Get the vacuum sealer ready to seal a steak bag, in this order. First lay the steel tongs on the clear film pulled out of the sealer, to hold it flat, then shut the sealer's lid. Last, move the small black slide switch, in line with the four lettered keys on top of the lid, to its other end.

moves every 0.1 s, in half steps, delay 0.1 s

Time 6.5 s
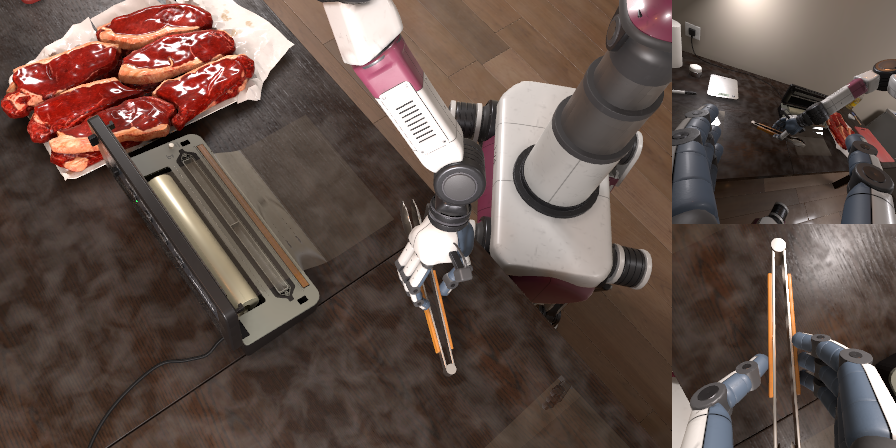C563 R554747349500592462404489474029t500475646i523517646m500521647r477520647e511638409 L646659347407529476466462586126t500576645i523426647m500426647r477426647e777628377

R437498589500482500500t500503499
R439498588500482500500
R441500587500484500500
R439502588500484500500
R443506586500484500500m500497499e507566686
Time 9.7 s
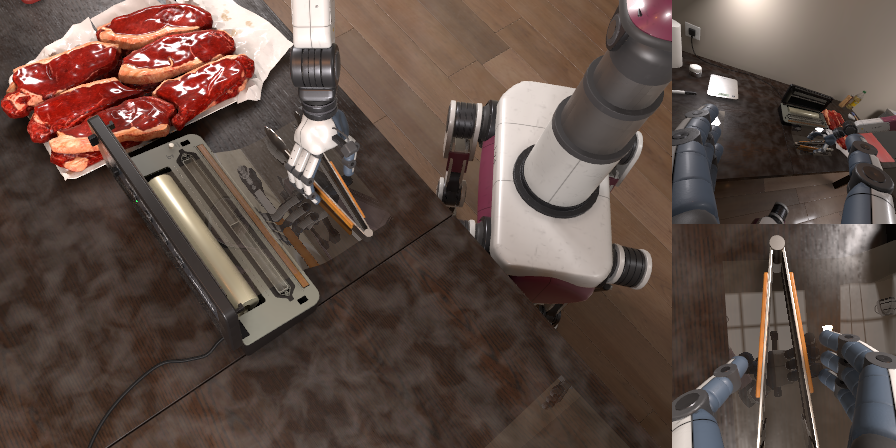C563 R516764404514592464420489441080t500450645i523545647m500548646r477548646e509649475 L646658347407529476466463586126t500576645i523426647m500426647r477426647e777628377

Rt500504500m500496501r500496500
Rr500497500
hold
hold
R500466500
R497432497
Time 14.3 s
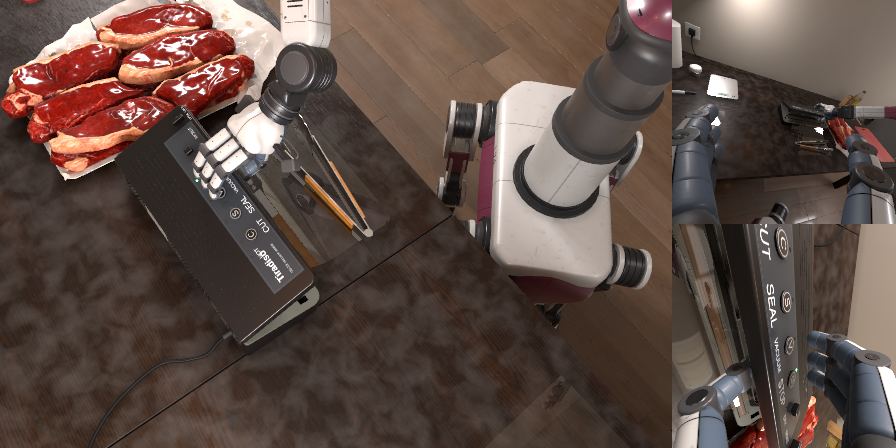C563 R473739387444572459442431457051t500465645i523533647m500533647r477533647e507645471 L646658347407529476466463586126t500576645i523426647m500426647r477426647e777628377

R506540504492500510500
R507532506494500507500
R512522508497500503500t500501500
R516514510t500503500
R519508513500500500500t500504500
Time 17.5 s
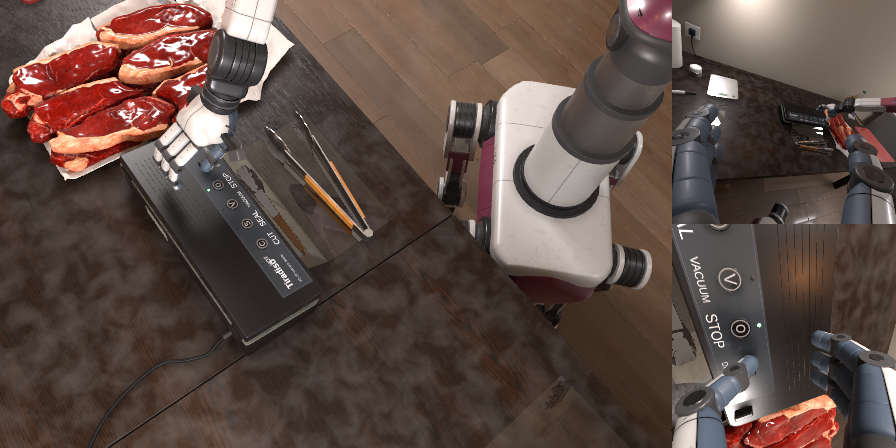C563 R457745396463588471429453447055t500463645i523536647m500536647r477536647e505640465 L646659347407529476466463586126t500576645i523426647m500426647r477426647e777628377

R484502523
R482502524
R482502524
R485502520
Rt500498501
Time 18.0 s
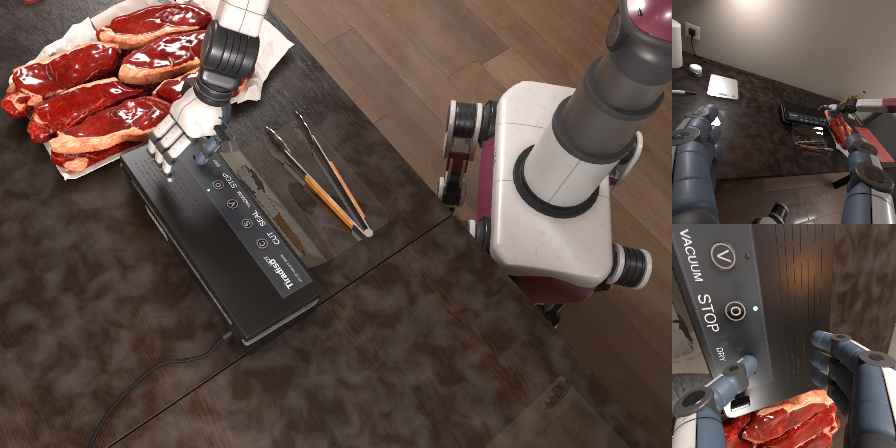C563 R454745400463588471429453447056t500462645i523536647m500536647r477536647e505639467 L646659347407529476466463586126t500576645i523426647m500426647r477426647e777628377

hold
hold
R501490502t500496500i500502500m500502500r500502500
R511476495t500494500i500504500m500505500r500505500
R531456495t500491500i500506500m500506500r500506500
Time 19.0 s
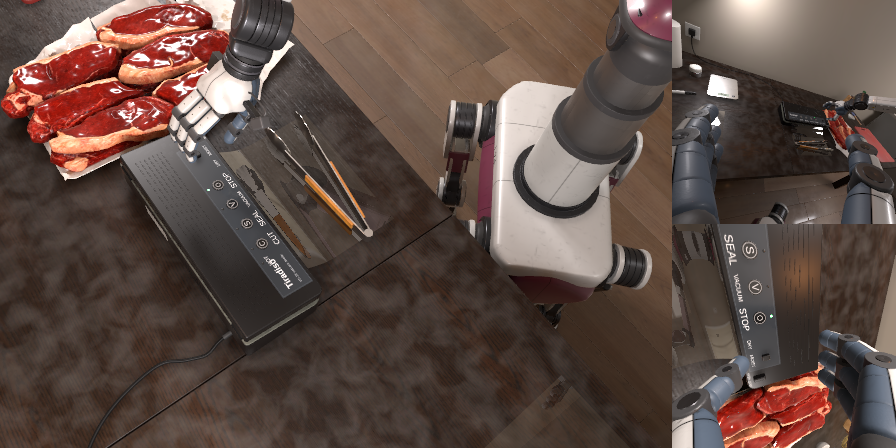C563 R468728401462588472430453447074t500453645i523545647m500545647r477545647e510636480 L646658347407529476466463586126t500576645i523426647m500426647r477426647e777628377

R537460505
R514486502
hold
hold
hold
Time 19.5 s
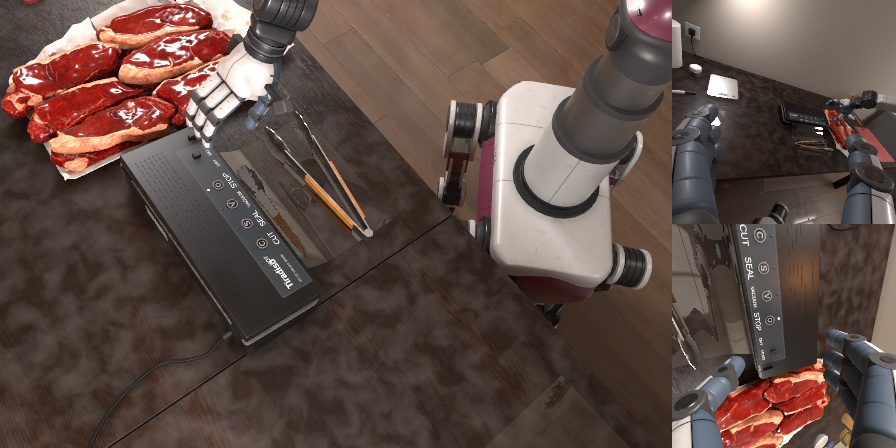C563 R474721402462588472430453447084t500449645i523550647m500550647r477550647e514634487 L646659347407529476466463586126t500576645i523426647m500426647r477426647e777628377

hold
hold
hold
hold
hold
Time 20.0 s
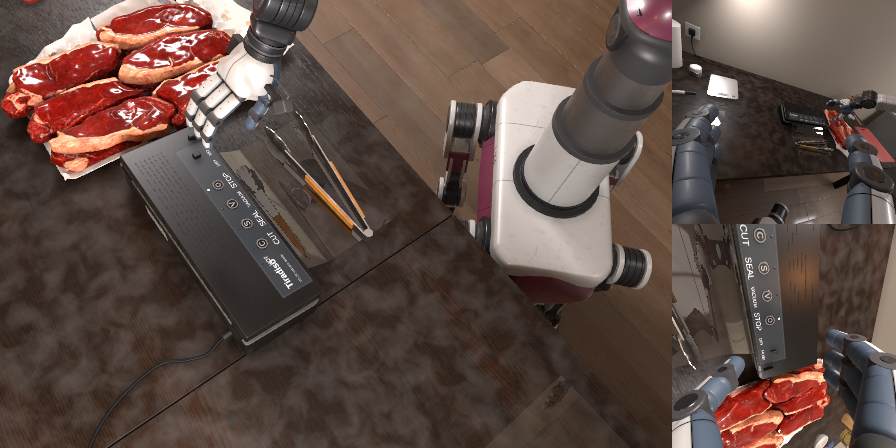C563 R474721402462588472430453447084t500449645i523550647m500550647r477550647e513634487 L646658347407529476466463586126t500576645i523426647m500426647r477426647e777628377

hold
hold
hold
hold
hold
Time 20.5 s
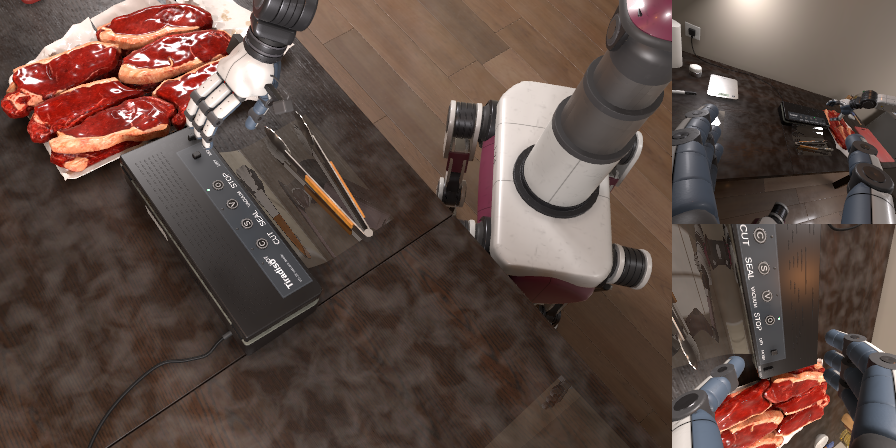C563 R474721402462588472430453447084t500449645i523550647m500550647r477550647e513634487 L646658347407529476466463586126t500576645i523426647m500426647r477426647e777628377

done
